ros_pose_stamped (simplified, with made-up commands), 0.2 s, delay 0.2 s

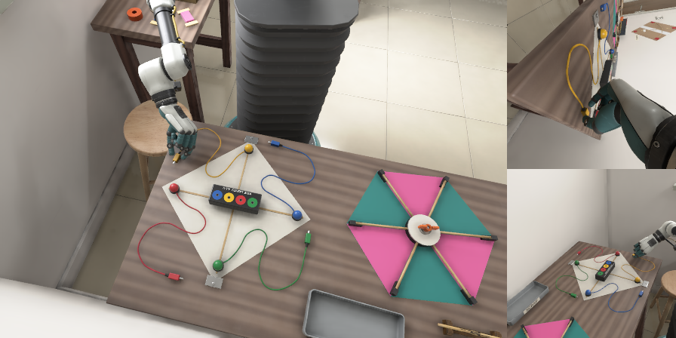R 346 -332 20, 65 -28 -71, 40 92 0, 11, tips 15 29 124, 15 65 125, 6 43 75, -10 40 66, -21 39 59. Base. Camera 795 -160 785, -46 5 -89, 4 100 4
pose: {position: {x: 0.3459, y: -0.3317, z: 0.0201}, orientation: {x: 0.189, y: 0.905, z: -0.077, w: 0.372}}
gripper: {position: 0.0107}
thumb: {thumb_x: 0.0149, thumb_y: 0.0287, thumb_z: 0.1242}
index: {index_x: 0.0154, index_y: 0.0654, index_z: 0.1251}
middle: {middle_x: 0.0062, middle_y: 0.0434, middle_z: 0.0745}
ring: {ring_x: -0.0099, ring_y: 0.0399, ring_z: 0.0664}
little: {little_x: -0.0209, little_y: 0.0391, little_z: 0.0592}
base: {forward: 0.0000, left: 0.0000, turn_left: 0.000}

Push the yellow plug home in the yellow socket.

pose: {position: {x: 0.3458, y: -0.3315, z: 0.0108}, orientation: {x: 0.188, y: 0.906, z: -0.077, w: 0.372}}
gripper: {position: 0.0115}
thumb: {thumb_x: 0.0148, thumb_y: 0.0280, thumb_z: 0.1243}
index: {index_x: 0.0151, index_y: 0.0661, index_z: 0.1252}
middle: {middle_x: 0.0062, middle_y: 0.0441, middle_z: 0.0737}
ring: {ring_x: -0.0100, ring_y: 0.0399, ring_z: 0.0666}
little: {little_x: -0.0206, little_y: 0.0391, little_z: 0.0590}
base: {forward: -0.0001, left: 0.0001, turn_left: 0.000}
